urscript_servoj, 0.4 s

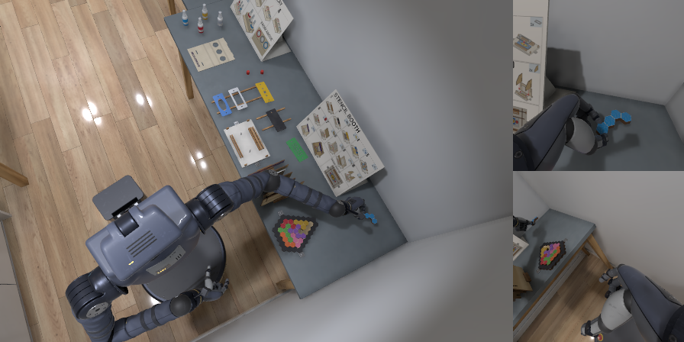R joints 15 23 -63 129 31 -70 85, 245 104 921, -50 65 -57, 85 26 -46, 58, tips 15 -4 124, 15 96 126, 6 43 74, -10 40 66, -21 39 60. L joints -1 51 15 64 8 -47 109, 442 786 867, 59 18 -79, 29 -96 0, 9, tips 15 -28 124, 16 -61 126, 7 -44 68, -10 -40 60, -21 -40 54. Torso joints 765. Base. Camera 310 87 2351, -21 28 -94, 63 77 9
servoj([0.2593, 0.4025, -1.0987, 2.2476, 0.5404, -1.2200, 1.4748]) # right
rq_move(100) # right
set_thumb([0.015, -0.004, 0.124]) # right
set_index([0.015, 0.096, 0.126]) # right
set_middle([0.006, 0.043, 0.074]) # right
set_ring([-0.010, 0.040, 0.066]) # right
set_little([-0.021, 0.039, 0.060]) # right
servoj([-0.0171, 0.8881, 0.2560, 1.1158, 0.1436, -0.8241, 1.9088]) # left
rq_move(230) # left
set_thumb([0.015, -0.028, 0.124]) # left
set_index([0.016, -0.061, 0.126]) # left
set_middle([0.007, -0.044, 0.068]) # left
set_ring([-0.010, -0.040, 0.060]) # left
set_little([-0.021, -0.040, 0.054]) # left
set_torso([0.765])
set_base([0.000, 0.000, 0.0000])

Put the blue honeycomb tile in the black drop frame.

servoj([0.2601, 0.4018, -1.0983, 2.2503, 0.5397, -1.2235, 1.4768]) # right
rq_move(99) # right
set_index([0.015, 0.097, 0.125]) # right
set_middle([0.006, 0.044, 0.074]) # right
set_little([-0.021, 0.039, 0.059]) # right
servoj([-0.3734, 1.1014, 0.4883, 1.3037, 0.6510, -0.7377, 1.5499]) # left
rq_move(255) # left
set_thumb([0.016, -0.040, 0.121]) # left
set_index([0.017, -0.049, 0.122]) # left
set_middle([0.007, -0.044, 0.063]) # left
set_ring([-0.010, -0.041, 0.057]) # left
set_little([-0.021, -0.041, 0.051]) # left
set_torso([0.764])
set_base([0.000, 0.000, -0.0001])
